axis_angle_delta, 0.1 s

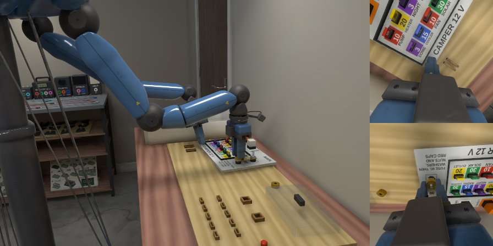R 518 -450 67, 0 0 -100, 32 95 0, 24. L 563 -204 44, -3 -37 -93, -99 10 -1, 0. Base. Camera -293 -1116 497, 62 74 -28, 76 -65 -4

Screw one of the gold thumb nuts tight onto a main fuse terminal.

right position: 0.3 -0.1 -0.2; rotation: 0.05 0.03 1.00 0.2; gripper: 3.9
left position: -0.1 0.0 -1.0; rotation: 0.32 0.94 0.08 0.3; gripper: 0.0
base: 0.0 0.0 0.0
